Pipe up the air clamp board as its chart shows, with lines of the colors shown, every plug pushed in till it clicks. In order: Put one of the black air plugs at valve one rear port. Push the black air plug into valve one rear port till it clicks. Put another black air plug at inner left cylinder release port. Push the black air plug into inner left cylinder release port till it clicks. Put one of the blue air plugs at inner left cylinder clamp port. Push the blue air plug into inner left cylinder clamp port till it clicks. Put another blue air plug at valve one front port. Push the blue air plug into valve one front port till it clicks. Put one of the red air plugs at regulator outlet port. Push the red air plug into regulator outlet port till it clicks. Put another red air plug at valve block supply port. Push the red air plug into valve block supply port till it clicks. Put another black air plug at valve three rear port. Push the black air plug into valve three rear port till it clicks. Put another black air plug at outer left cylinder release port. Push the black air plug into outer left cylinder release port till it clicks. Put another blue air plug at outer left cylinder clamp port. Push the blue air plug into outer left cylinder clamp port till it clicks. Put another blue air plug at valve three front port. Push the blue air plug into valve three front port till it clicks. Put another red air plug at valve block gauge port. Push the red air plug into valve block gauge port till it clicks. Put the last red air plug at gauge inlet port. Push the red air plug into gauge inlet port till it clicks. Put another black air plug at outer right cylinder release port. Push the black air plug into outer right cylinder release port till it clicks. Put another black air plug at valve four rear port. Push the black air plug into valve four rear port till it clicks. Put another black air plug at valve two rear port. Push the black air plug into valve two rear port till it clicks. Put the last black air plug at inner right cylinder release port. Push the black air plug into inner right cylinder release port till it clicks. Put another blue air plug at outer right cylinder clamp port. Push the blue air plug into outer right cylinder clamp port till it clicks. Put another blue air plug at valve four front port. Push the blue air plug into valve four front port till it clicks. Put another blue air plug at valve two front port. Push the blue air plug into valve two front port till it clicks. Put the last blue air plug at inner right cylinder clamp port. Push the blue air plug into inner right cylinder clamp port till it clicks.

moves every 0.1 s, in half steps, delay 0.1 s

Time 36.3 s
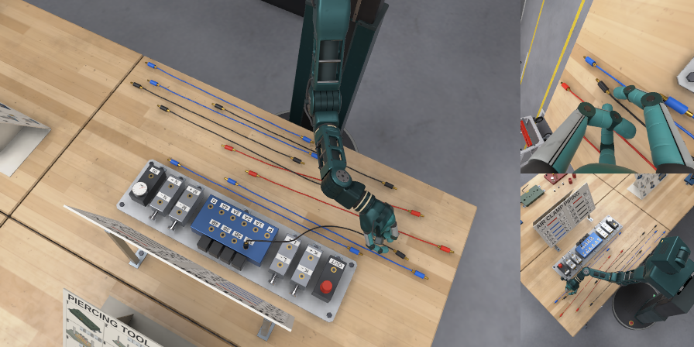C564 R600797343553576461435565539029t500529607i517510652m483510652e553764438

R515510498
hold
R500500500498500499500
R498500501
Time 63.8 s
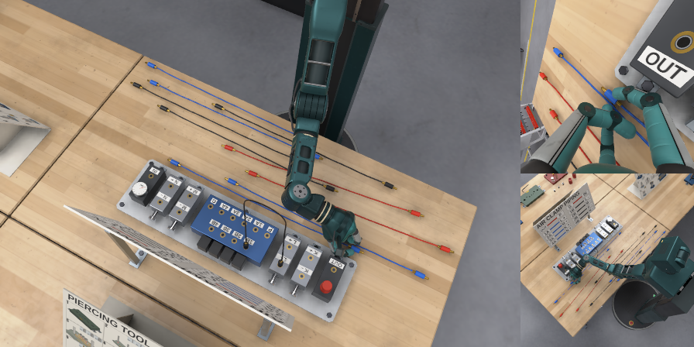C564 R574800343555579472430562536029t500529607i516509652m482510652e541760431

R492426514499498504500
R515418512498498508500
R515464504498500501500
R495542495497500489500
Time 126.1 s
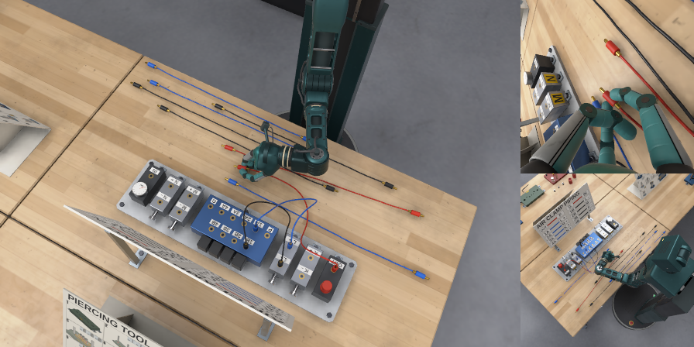C564 R495799403434574514572567484022t500529605i512507652m488507652e549767458

hold
hold
hold
hold
R504488495493502494500
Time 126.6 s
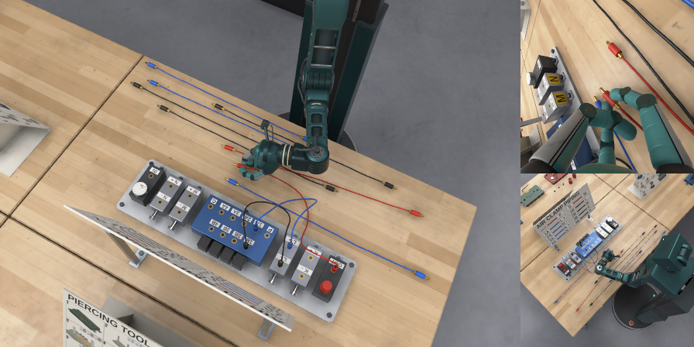C564 R495798404434574514572567484022t500530605i512507652m488507652e549766458

R509472488482502489500
R520450481468502479500
R530436473457504469500
R539430465448504463500
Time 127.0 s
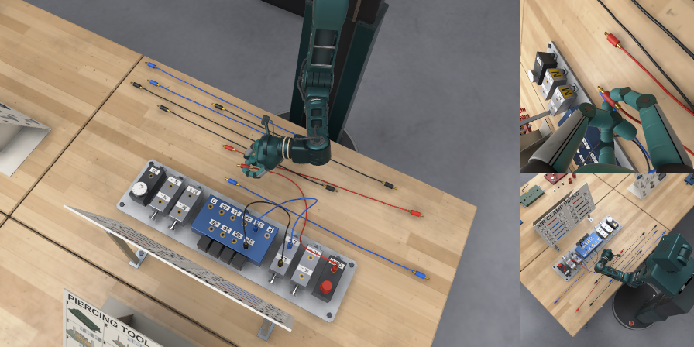C564 R499789399447585498581550470022t500529605i512507652m488507652e549766458

R545434463445502460500
R547442463443502458500
R545450465446500456500
R541460465446500454500
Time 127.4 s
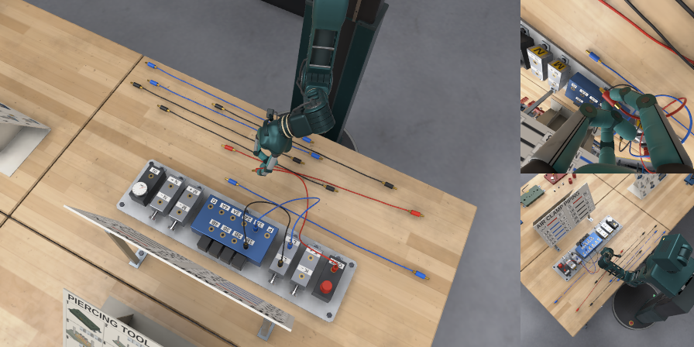C564 R510776390474589462590508456022t500530605i512507652m488507652e547766457

R537466462449502451500
R531470455452504448500
R524474442455506444500
R509478422463510440500
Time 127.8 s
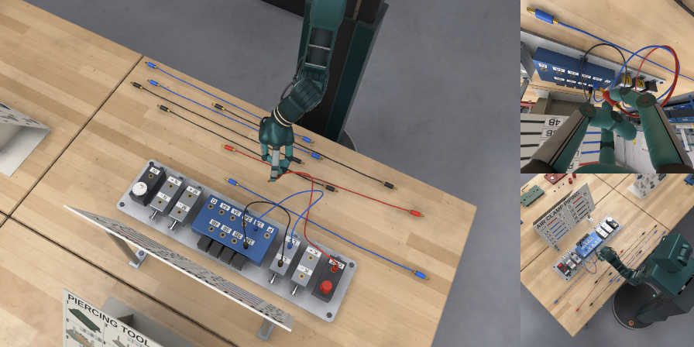C564 R518769379503573432582459459022t500530605i512507652m488507652e544766457

R491484404474512437500
R474504391491516435500
R466530391509518436500
R469562415525518447500
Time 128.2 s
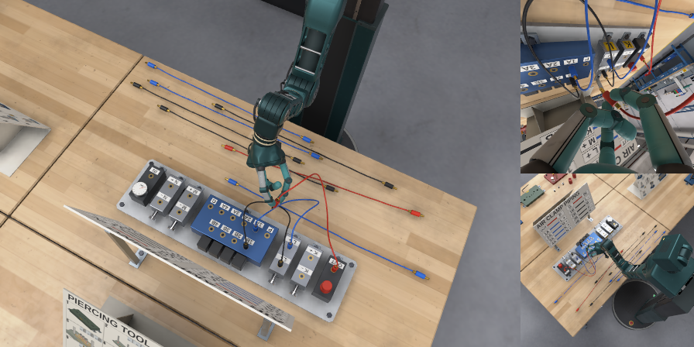C564 R514770357526560425548424456022t500529605i512507652m488507652e533759442

R479582447532514459500
R490572475523508477500
R498550493511504491500
R500526500
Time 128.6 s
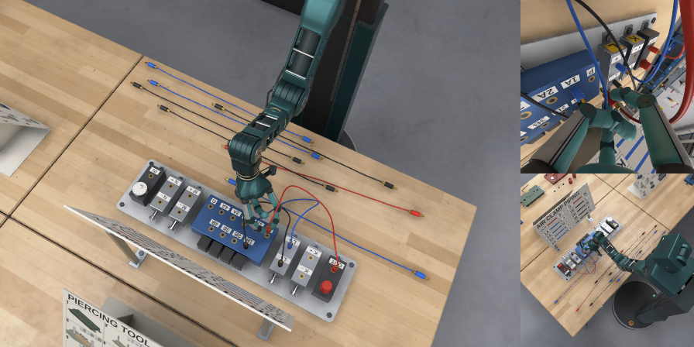C564 R512784350534565432529424442022t500530605i512507652m488507652e527754434

R499510502502500501500
hold
hold
hold
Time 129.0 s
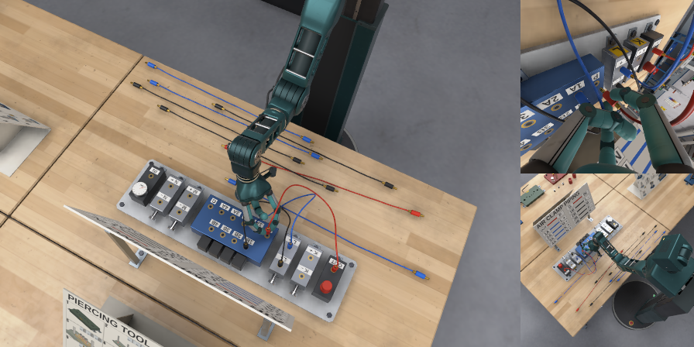C564 R512785350534566433529425441022t500530605i512507652m488507652e527754434

hold
R501506498502498501500
R499512498504498499500
R499514498
R498514499
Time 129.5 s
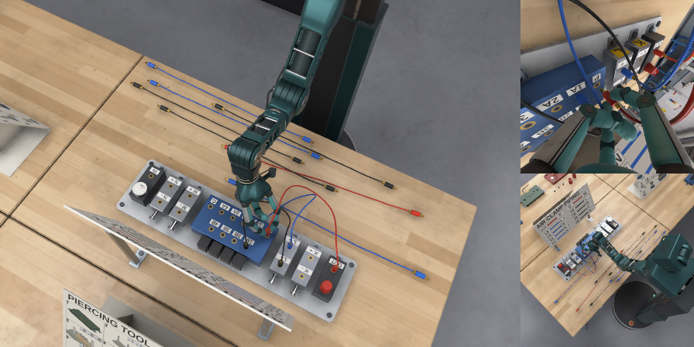C564 R512787350534567434530426440022t500530604i512507652m488507652e527753433

R500512500
R500510500
R500508500500498500500
R500504500
